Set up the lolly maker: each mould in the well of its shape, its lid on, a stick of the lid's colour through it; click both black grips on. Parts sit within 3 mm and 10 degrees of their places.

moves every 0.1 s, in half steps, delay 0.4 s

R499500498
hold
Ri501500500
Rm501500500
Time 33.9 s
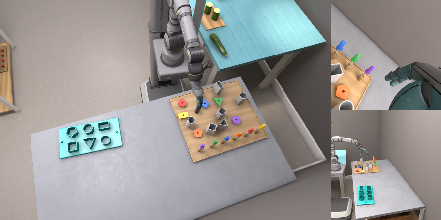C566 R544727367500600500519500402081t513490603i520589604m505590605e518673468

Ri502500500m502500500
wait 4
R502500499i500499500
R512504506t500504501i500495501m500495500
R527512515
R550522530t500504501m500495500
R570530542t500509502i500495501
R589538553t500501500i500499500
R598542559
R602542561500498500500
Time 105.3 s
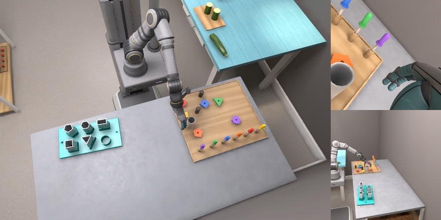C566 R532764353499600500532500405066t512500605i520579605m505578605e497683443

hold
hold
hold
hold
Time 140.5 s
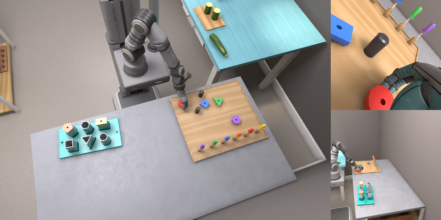C566 R535787390500600500533500406040t513514605i520566605m505566605e482677432

R476448485
R454432472
R427432458500502500500
R409440446
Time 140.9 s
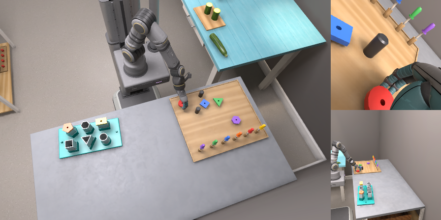C566 R535786390500600500533500406040t513514605i520565605m504566605e481677433

R397454441500504500500
R391464437
R389470437501504502500
R387474435
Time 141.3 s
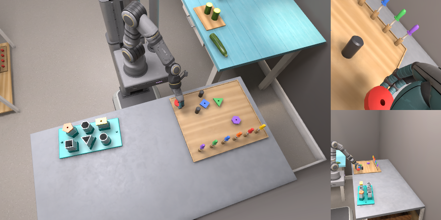C566 R524774384500600500532500405040t513513605i520565605m504566605e467673441

R387478435500502503500
R387480435498502501500
R387482435498504501500e454506490
R386482434
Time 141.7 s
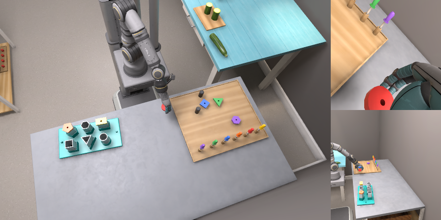C566 R508769374501600501530500405040t513513605i520565605m504566605e460673446

R385482432500504503500t502537486m501481494
R385482432
R385482432500504503500
R385484435
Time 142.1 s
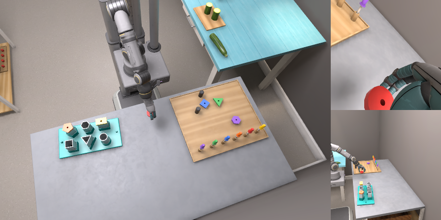C566 R486765362501600500528500404040t513513605i520565605m504566605e450674446

R385484435500504500500e437526470
R385484435500504500500e431532469
R385486435e434538467
R386490436500504503500e439540466
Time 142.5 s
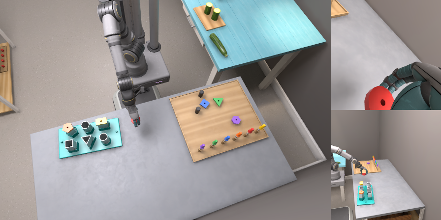C566 R469762351500600500527500404040t511514604i520565605m506567605e443676442

R393498439500504503500
R402508444
R426520459
R455526474t506537487m499480494
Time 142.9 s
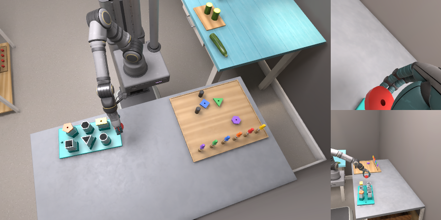C566 R449759340501600500525500403040t511514604i520565605m506567605e431682437

R480520487
R494510495
hold
hold
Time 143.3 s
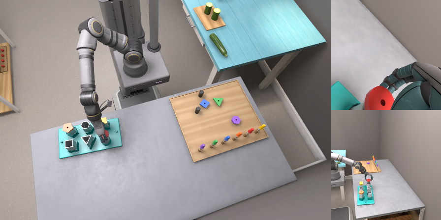C566 R432762330500600500524500403040t511513604i520565605m506567605e421691429

hold
hold
hold
R503498500
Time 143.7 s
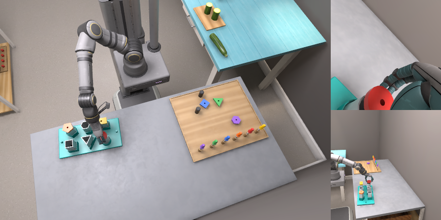C566 R431763330500600500524500403040t513513605i520565605m506566605e420691429

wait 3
R500506503
R500512503499500498500
R500516503
R500518503
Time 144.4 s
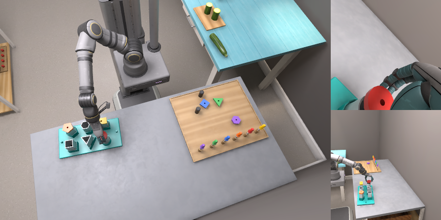C566 R431763330500600500524500403040t513513605i520565605m506566605e421691429

R500518500
R502518499
R502518499
R500518500
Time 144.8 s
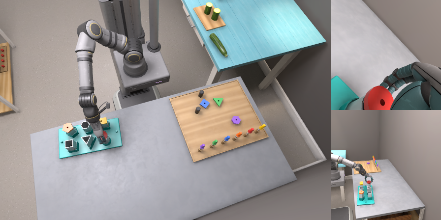C566 R431765330500600499524499403040t513513605i520565605m506566605e420692429

R500514500
hold
R500506500
R500502500
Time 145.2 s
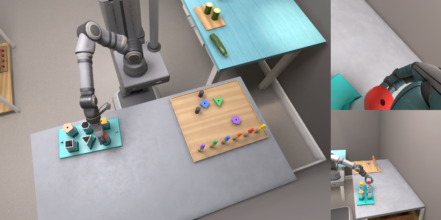C566 R431767330500600499524499403040t513513605i520565605m506566605e419692428

hold
hold
hold
R500502500t501520496i499490499m500490498
R500500500t500499500i500499500m500499500
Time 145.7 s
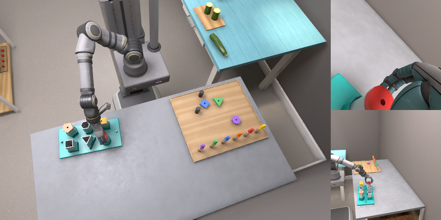C566 R431767330500600499524499403040t513513605i520565605m506566605e419692428

Ri500501500m500501500
R500496500t500499500i500501500m500501500
R501484502t500499500i500502500m500502500
R507468502t500498500i500502500m500502500
R527456509t500491500i500508500m500508500
R553456520500496500500t500488500i500513500m500513500
R584466534500492500500t500487500i500514500m500514500
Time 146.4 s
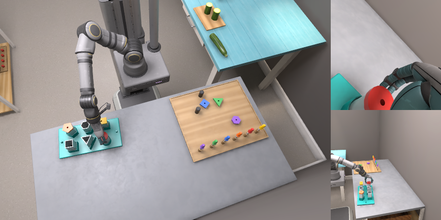C566 R431767331500600500524499403045t513510605i520567606m506568605e419692429

R608482546500488500500t500492500i500508500m500508500
R622498550502484499500t500497500i499502500m500502500
R626508552502482499500
R626512552502480499500
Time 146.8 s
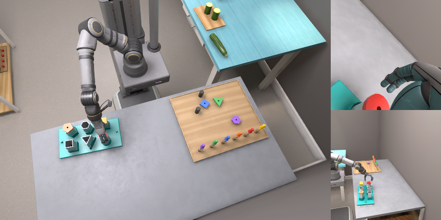C566 R437760333500600499525499403065t513501605i520578606m506579606e424687433

R626512552500480500500
R626512552500480500500
R626512552502480499500
R626512552502480499500
